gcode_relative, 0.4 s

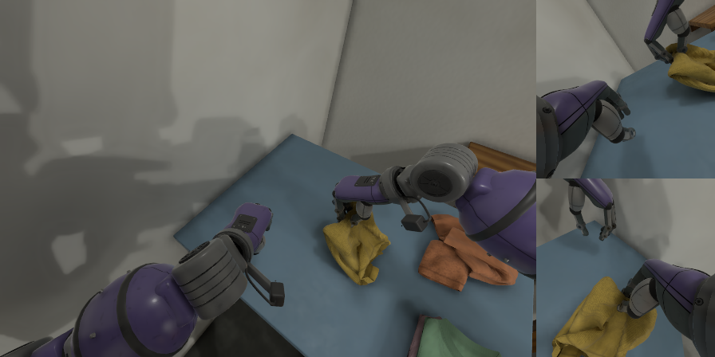R 456 -117 97, -2 -4 -100, 51 86 -5, 1, tips 15 33 124, 21 51 126, 3 48 126, -12 47 122. L 392 59 93, 26 -3 -97, -96 13 -26, 27, tips 15 -26 124, 21 -68 125, 4 -68 125, -13 -68 122. Base. Head 8 48. Camera 152 11 544, 66 9 -74, 14 -99 0

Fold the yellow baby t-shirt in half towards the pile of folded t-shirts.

T1 G91 G1 X-10.5 Y-17.8 Z35.6 A3.1 B-2.0 C-0.1 S0.0
